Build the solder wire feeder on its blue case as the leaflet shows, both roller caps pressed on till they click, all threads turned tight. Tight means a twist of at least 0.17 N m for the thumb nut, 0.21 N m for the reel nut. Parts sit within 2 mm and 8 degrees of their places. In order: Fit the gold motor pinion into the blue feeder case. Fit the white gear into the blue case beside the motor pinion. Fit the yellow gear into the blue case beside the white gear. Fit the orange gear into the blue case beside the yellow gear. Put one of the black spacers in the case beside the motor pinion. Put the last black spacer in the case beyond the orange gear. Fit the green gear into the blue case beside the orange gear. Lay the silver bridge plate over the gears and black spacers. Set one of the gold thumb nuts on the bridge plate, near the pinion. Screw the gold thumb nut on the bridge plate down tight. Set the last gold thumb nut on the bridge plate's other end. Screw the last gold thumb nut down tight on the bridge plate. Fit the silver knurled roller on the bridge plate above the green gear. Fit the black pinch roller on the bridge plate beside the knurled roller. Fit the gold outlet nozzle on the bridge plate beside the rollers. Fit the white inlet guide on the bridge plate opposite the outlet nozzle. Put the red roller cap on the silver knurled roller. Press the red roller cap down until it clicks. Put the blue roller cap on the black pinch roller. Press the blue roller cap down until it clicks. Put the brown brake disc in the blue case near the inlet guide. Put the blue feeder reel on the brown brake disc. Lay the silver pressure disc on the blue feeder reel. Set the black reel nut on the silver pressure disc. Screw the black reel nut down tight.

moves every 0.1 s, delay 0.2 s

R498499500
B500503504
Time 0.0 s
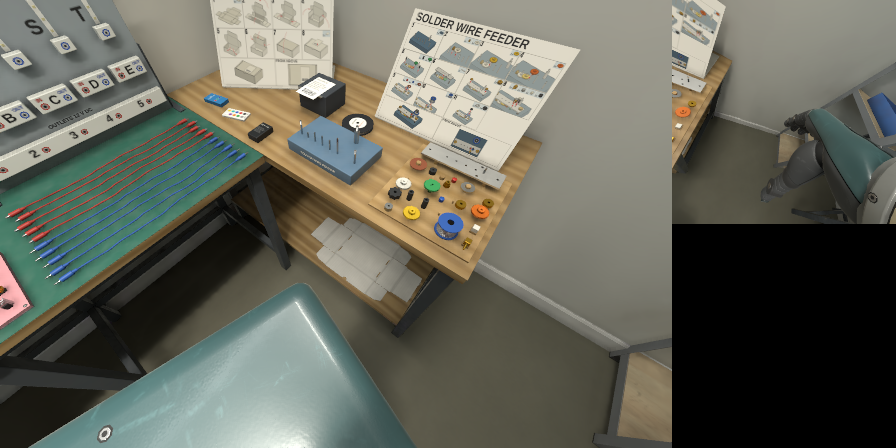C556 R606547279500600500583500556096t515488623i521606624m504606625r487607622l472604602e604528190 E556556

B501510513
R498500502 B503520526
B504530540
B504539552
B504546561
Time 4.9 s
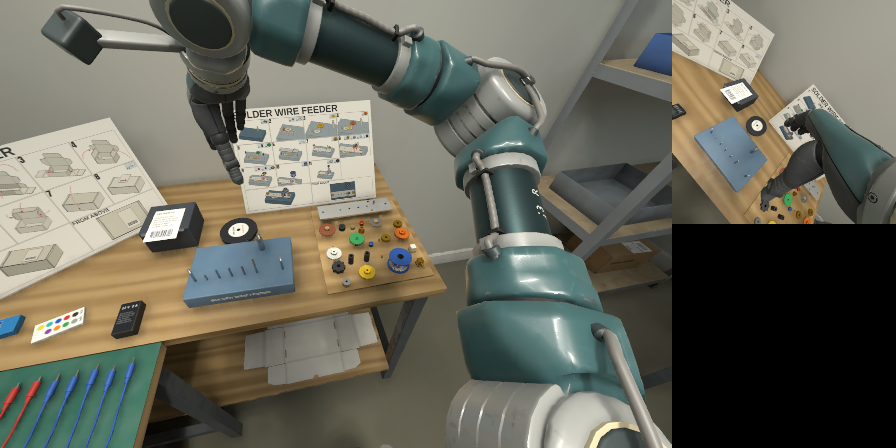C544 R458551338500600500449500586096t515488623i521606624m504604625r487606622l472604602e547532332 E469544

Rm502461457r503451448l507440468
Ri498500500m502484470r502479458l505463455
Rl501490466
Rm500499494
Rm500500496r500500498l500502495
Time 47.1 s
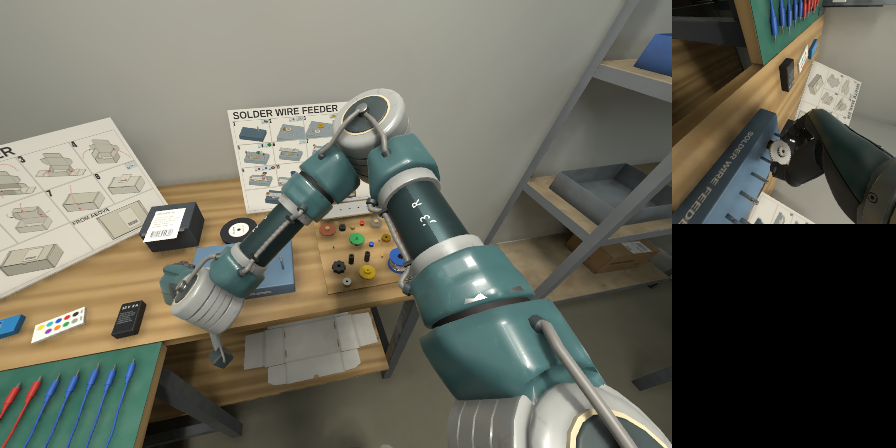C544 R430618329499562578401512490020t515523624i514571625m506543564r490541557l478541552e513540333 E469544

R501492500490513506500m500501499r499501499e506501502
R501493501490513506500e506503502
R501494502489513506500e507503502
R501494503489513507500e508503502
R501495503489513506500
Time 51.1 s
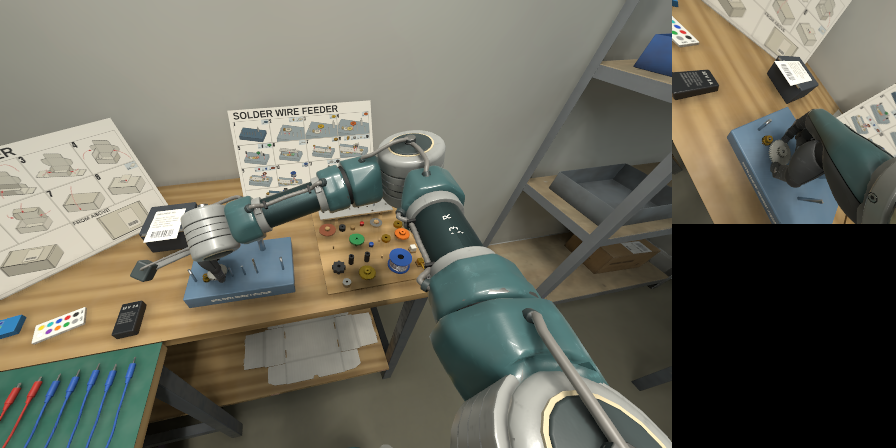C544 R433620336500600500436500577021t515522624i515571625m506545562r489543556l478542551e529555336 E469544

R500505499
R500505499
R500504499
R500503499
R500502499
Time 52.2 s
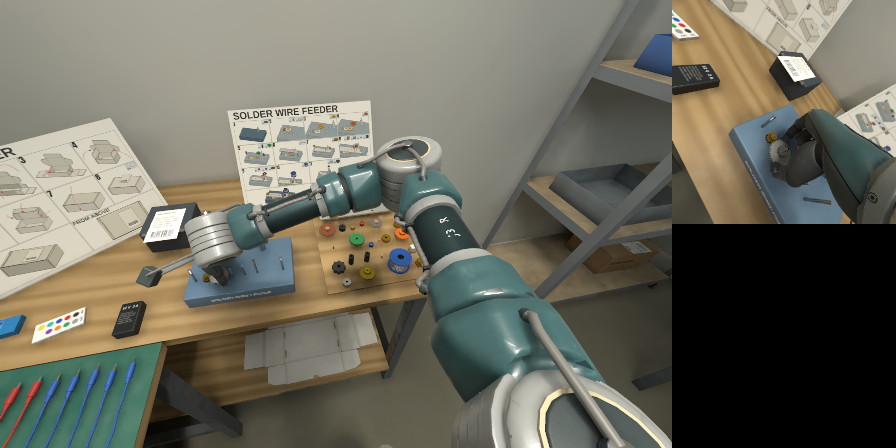C544 R433624336500600500436500577021t515522624i515571625m506545562r489543556l478542551e528557336 E469544

Rt500498500i500502500
Rt500498500i500502500
Rt500494500i500506500m500499502r500499501l500499501
Rt500493500i500507500m500499506r501497503
Rt500493500i500505500r500498506l500499504
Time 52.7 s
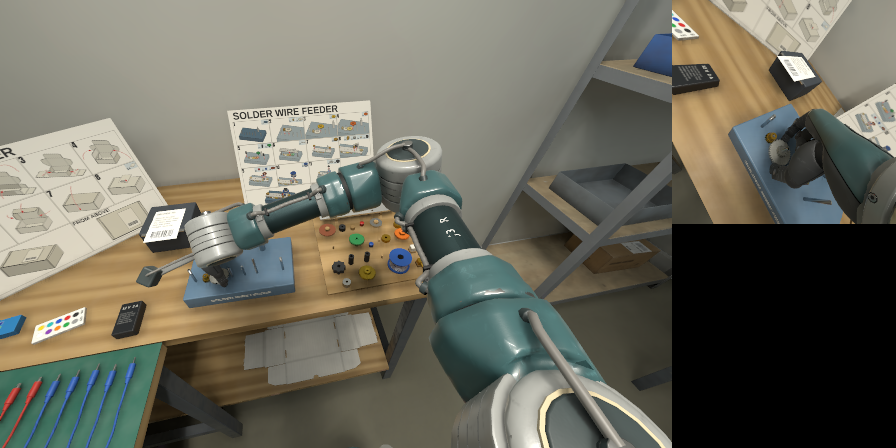C544 R433624336500600500436500577024t515520624i515574625m506545562r489543556l478542551e528557336 E469544

Rt500498500i500501500m500500506l501497505
Rm500500506r500500503l501499506
R499499499r500500502
R499497499t500501500m500500503r500500502l500501503
R500489499r500500502
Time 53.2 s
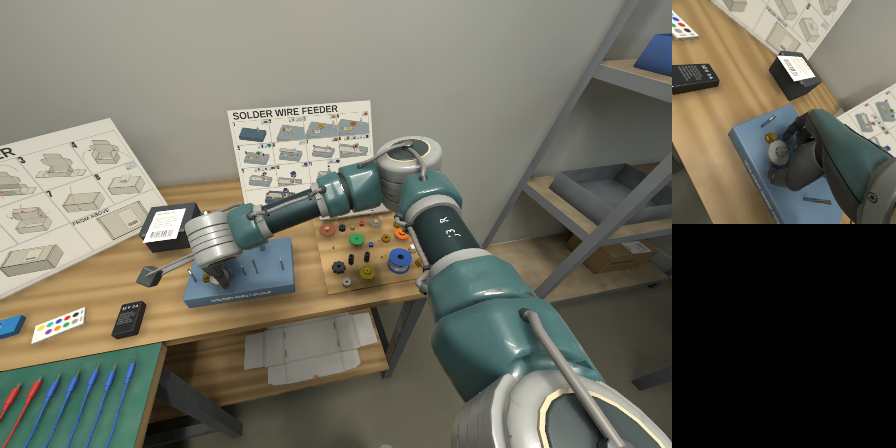C544 R433624336500600500436500577033t515513624i515579625m506544571r490540562l478539556e528557336 E469544

R503480498r500500502l501500501
R515472500500502500500r500500502e515483500
R530469502500504500500
R543474502500505500500
R550482503500506500500
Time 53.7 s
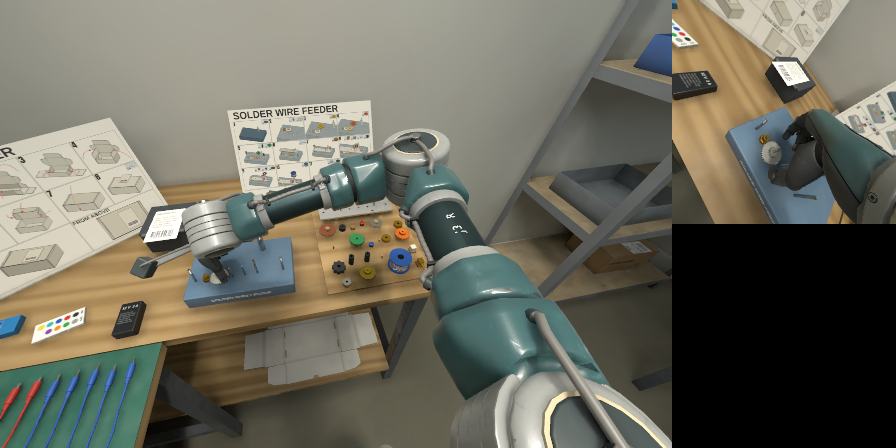C544 R435616336500600500437500577032t515514624i515579625m506544574r490540565l479540559e532553336 E469544

R554490504500506499500e553496492
R555496504500506499500e554499488
R555502504500507499500e552501484
R554507504500507500500
R554511504500506500500
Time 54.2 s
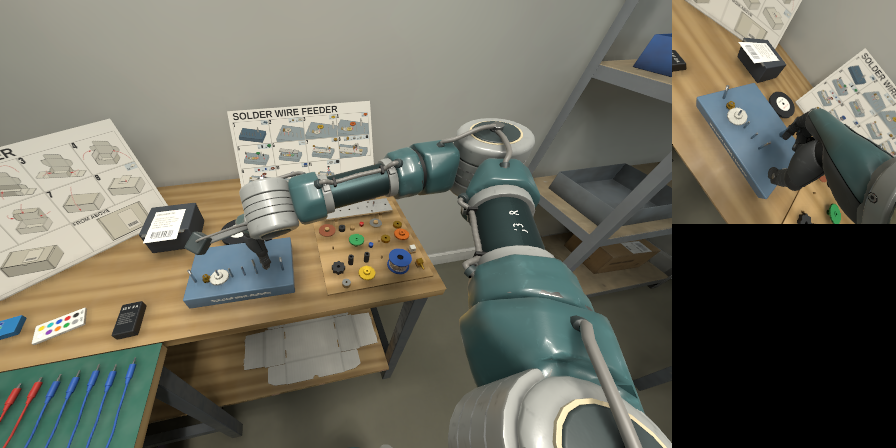C544 R462608338500600501445499584032t515514624i515579625m506544574r490540566l479540559e557549332 E469544

R554514503499506499500
R553516503499506499500
R552516504500506499500
R552515504500506500500
R549514503500506500500
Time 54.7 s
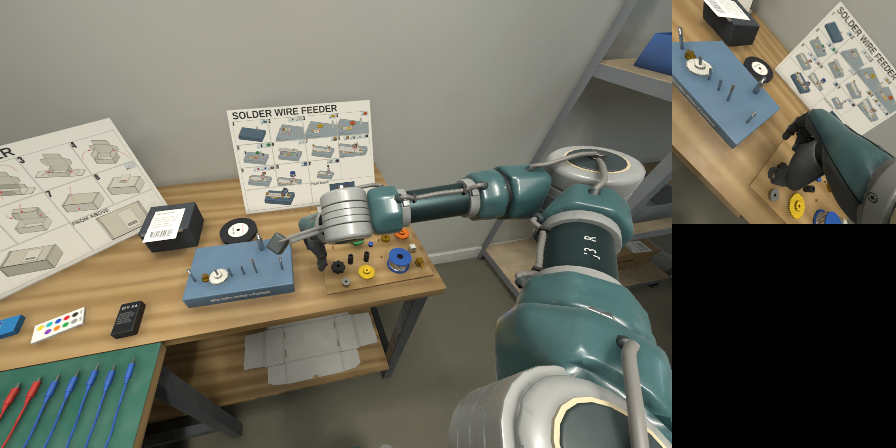C544 R490613341500600500456500590032t515514624i515579625m506544574r490540566l479540559e584554318 E469544

R542513502500506500500
R534511502500504499500
R523508501500503499500
R513506501
R506503500
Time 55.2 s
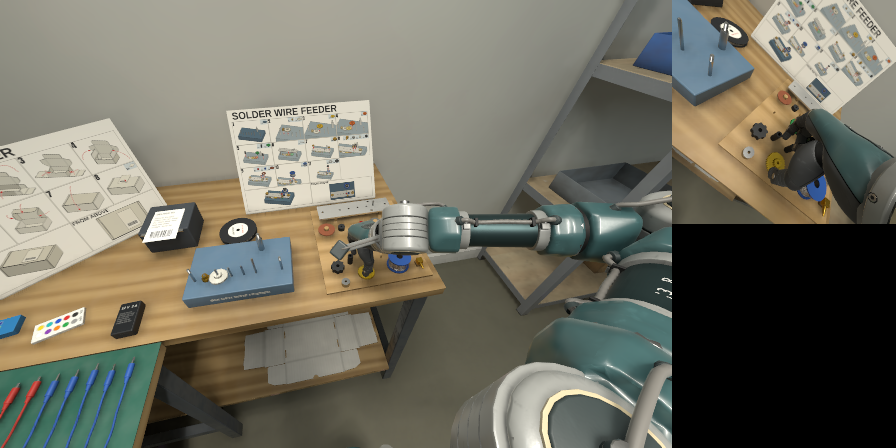C544 R514621343500600500465500594032t515514624i515579625m506544574r490540566l479540559e602557299 E469544

hold
hold
hold
R498507500
R497514500
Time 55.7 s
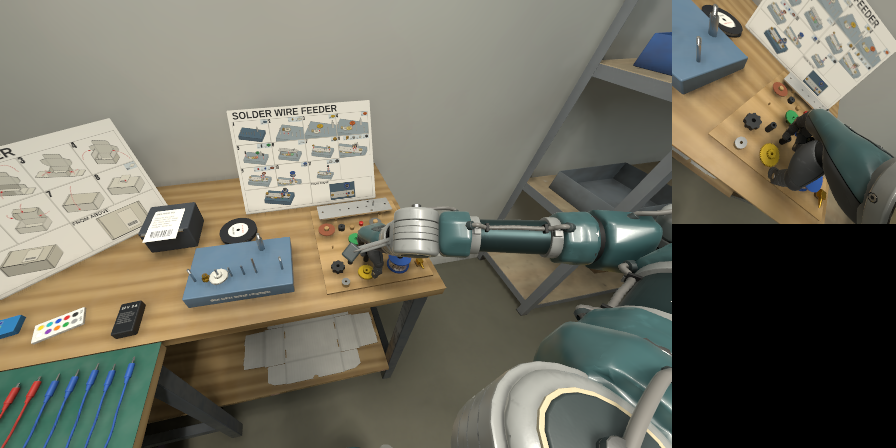C544 R518622343500600500466500594032t515514624i515579625m506544574r490540566l479540559e605557296 E469544

R498517500501500500500
R499515499
R500512499
R500508499
hold
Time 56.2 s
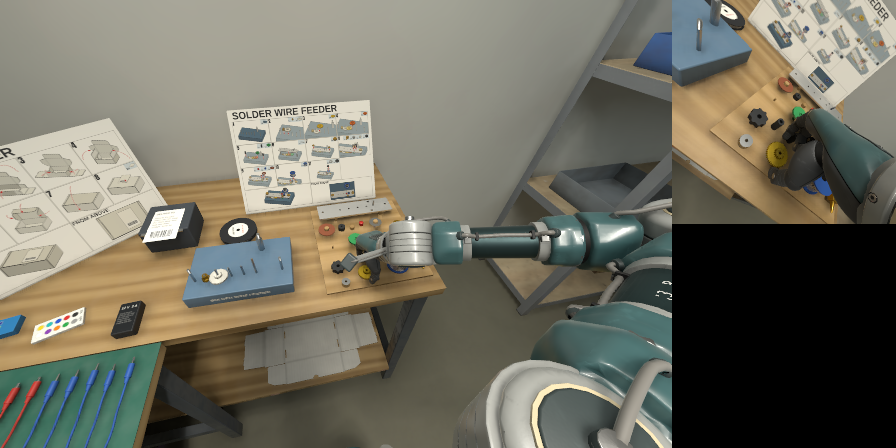C544 R517629344500600500466500594032t515514624i515579625m506544574r490540566l479540559e603557298 E469544

hold
hold
R500500499t500505500i500495500
hold
Rt500505500i500495500
Rt500504500i500495500
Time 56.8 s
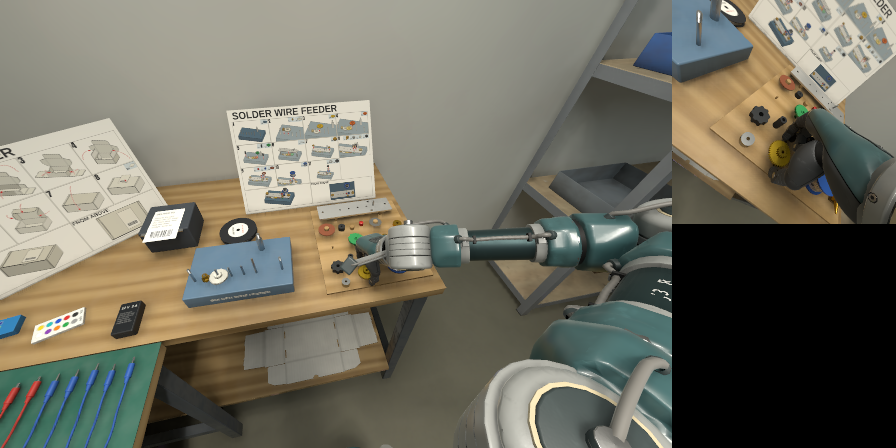C544 R518631344500600500466500594029t515516624i515576625m506544574r490540566l479540559e603557299 E469544

Rt500504500
Ri500495500
Ri500497500
Rt500509498i501491498m500500498r500501498l500500498
Rt501515497i502486497m500500497r500500497
Rt501515497i502485497m500500497r500500497l501500497
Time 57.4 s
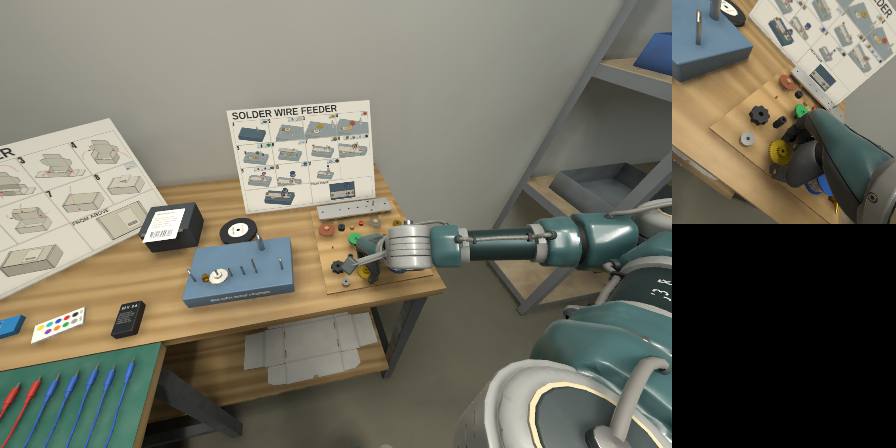C544 R518631344500600500466500594023t515520624i515572626m506544574r490540566l479540559e603557299 E469544

Rt501516497i502484496m500500497r500500497
Rm500500497r500500497l501500498
R498494498m500500497r500500497l500500498
R497486498m500500497l500500498
R489477498m500500497r500501497l500500498
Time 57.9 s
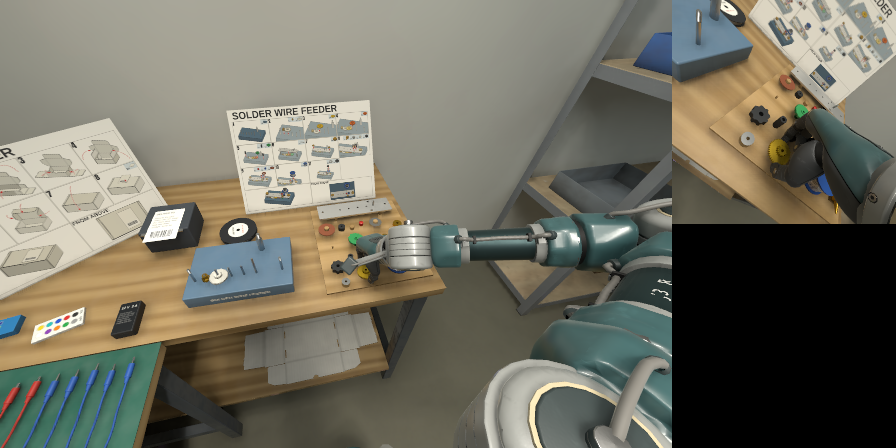C544 R518631344500600500466500594020t515522624i515570625m507544569r490540561l479540555e603557299 E469544

R477471497
R465472496m500500497r500501498l500501498
R456478495
R451483495
R449484495m500501499r500501499l500501499
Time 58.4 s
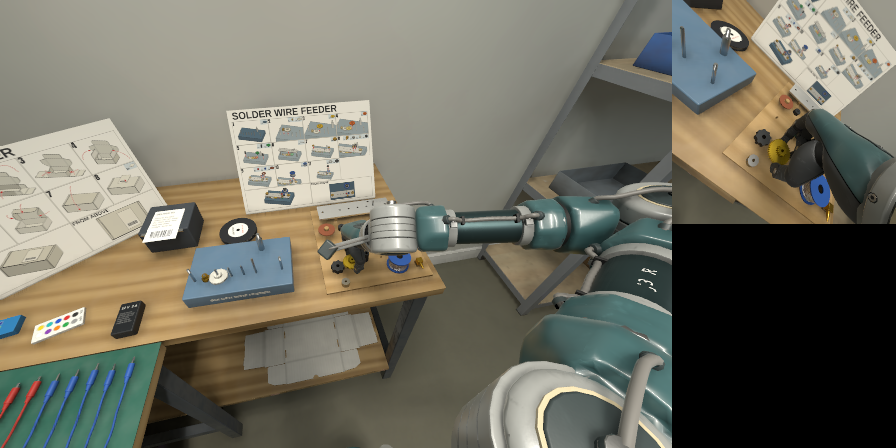C544 R506619343500600501466499594020t515522624i515570625m507544564r490541557l478540552e598557305 E469544

R449484494
R450484494
R450485494r499501499
R450486494
R449489494e445473518
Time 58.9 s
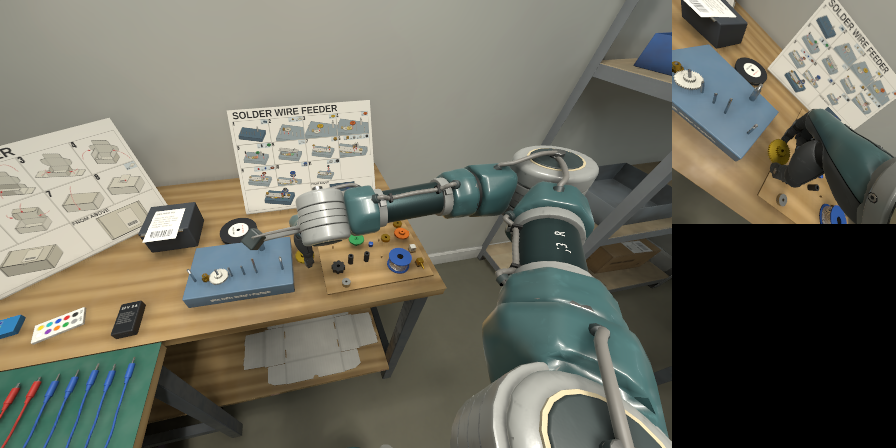C544 R480610341500600500466500594021t515522624i515570625m507545563r490542556l478542551e574556325 E469544

R449492494500500501500e445471513
R450495495
R453503494
R459508495
R467511496
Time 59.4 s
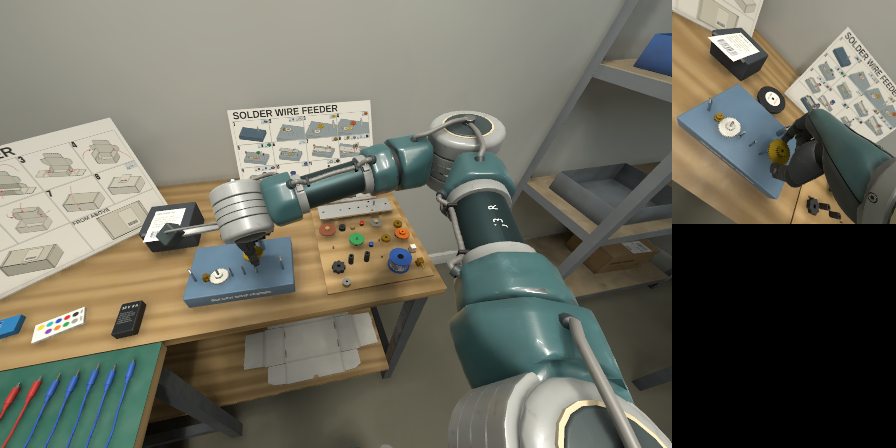C544 R453607338500600500466500594021t515522624i515570625m507545563r490543556l478542551e545547335 E469544

R477510497
R486509497
R493505498
R497502499
hold
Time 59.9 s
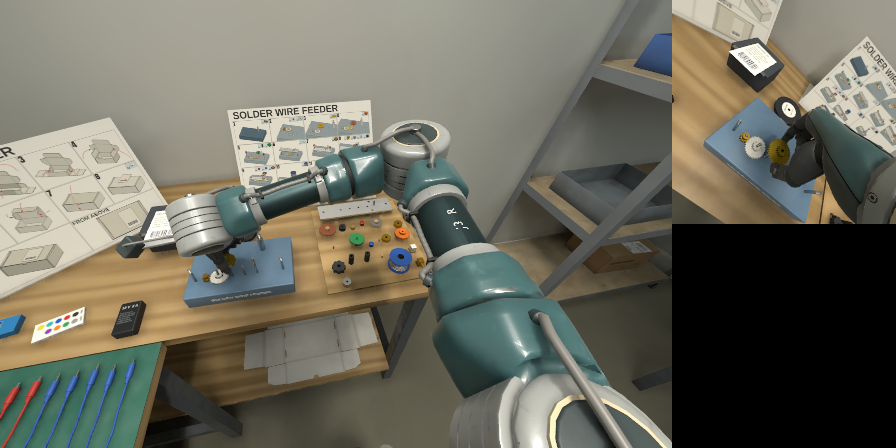C544 R440612337500600500466500594021t515522624i515570625m507545563r490543556l478542551e529551336 E469544

hold
R500500498
R501502498
R502504499
R501505499e501498500
R500504499e500498500
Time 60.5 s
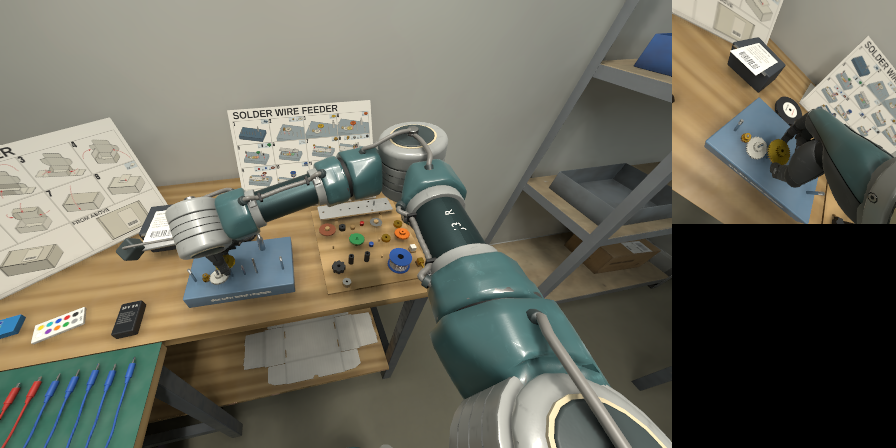C544 R440613337500600500466500594021t515522624i515570625m507545563r490543556l478542551e528552336 E469544

R499502498e499501500
R500503498
R500503499t502517496r500501500
R500502499
R500504499
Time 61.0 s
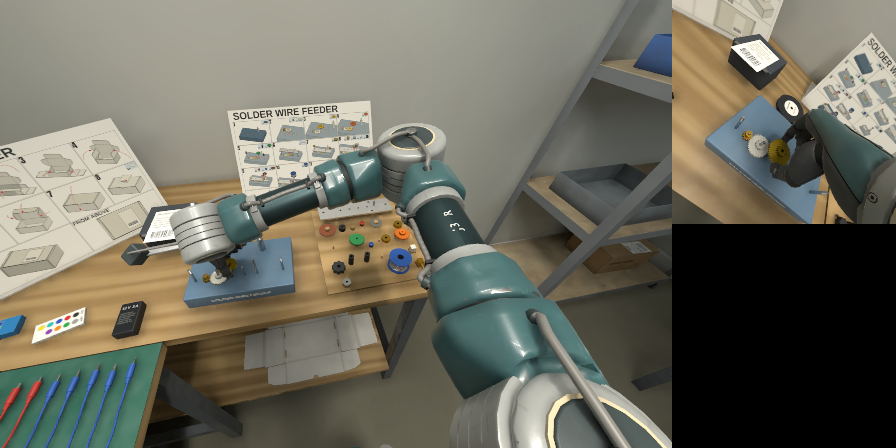C544 R440616337500600500466500594021t515522624i515570625m507545563r490543556l478542551e528552336 E469544

R500506499
R499506499
R499504498
R500504498
R500505498
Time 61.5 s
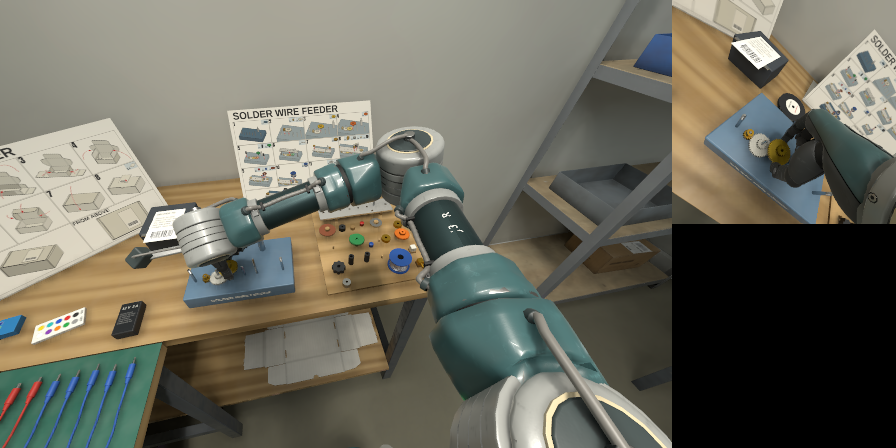C544 R440618337500600500466500594021t515522624i515570625m507545563r490543556l478542551e528553336 E469544

R499505498
R499504498
R500504499
R500505499
R499505499
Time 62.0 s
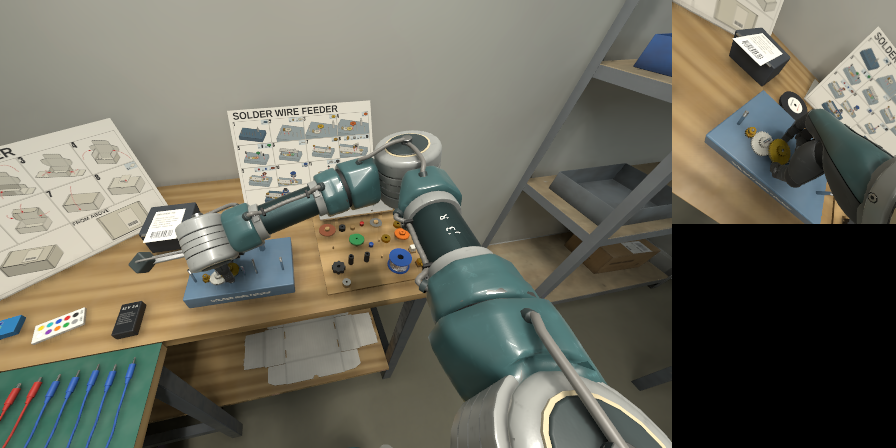C544 R440620337500600500466500594021t515522624i515571625m507545563r490543556l478542551e527555336 E469544

R499505498
R500504498
R500503499
hold
hold
